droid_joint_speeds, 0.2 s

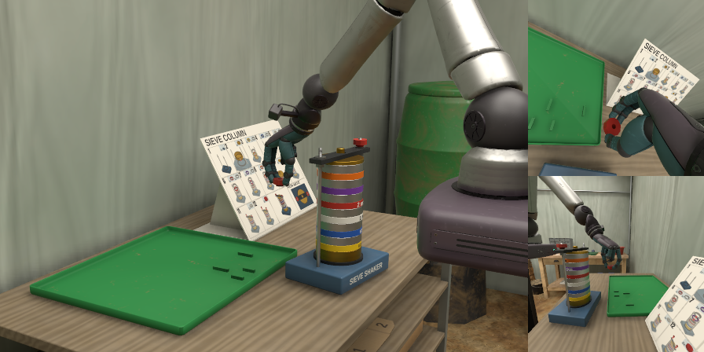R joints 38 38 17 102 -61 8 52, 572 -211 210, 0 0 -100, 93 -37 0, 23, tips 15 26 124, 23 65 125, 6 63 125, -10 43 56, -22 42 51. Torso joints 786. Base. Camera -113 1058 551, 48 -84 -23, -87 -50 0

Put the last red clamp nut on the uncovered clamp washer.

[1.13, 0.36, 1.34, -0.03, 0.20, 0.38, -1.37, 0.92, 0.000, 0.000, 0.000, 0.000, 0.000, 0.000, 0.000, 0.000, 0.000, 0.000, 0.000, 0.000, 0.000, 0.000, 0.000, 0.000, 0.000, 0.000, 0.00]
